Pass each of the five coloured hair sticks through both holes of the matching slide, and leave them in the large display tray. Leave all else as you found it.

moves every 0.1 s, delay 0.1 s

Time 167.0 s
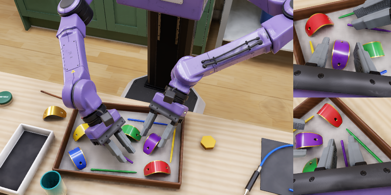C551 R486688350555571455437500422027e443641457 L502686361454565439420500560052e601618416

R499506500 L499503500
hold
hold
R500501500500500500497 L500500500501500500497
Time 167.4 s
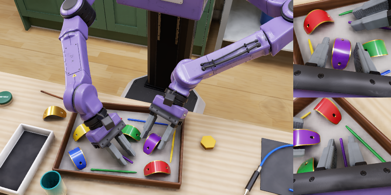C551 R486690350555570455437500422027e444641457 L502687361454565439420500560052e601618416

R500501500500500500496 L500500500501500500496
L500500500500500500497
hold
L500500500500500500497
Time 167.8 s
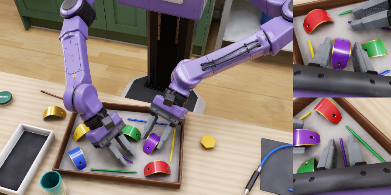C551 R486690350555570455437500422027e443642457 L502687361454565440420500560046e601618416

R500501500500500500497 L500500500
L500500500500500500497
R500501500500500500497
L500500500500500500497
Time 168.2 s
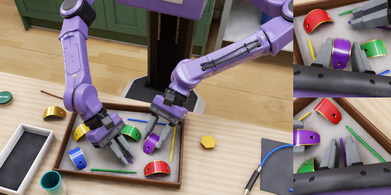C551 R486690350555570455437500422020e443642457 L502687361454565439420500560040e601618416

R500501500500500500497
L500500500500500500497
R500501500500500500497
L500500500500500500497
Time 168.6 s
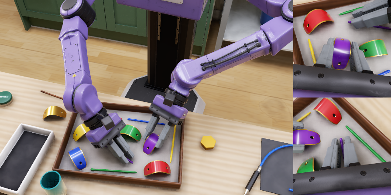C551 R486690350555570455437500422010e443642457 L502687362454565439420500560035e601618416

R500501500501500500497
hold
R500501500500500501497 L500500500500500500496
L500500500500500500508
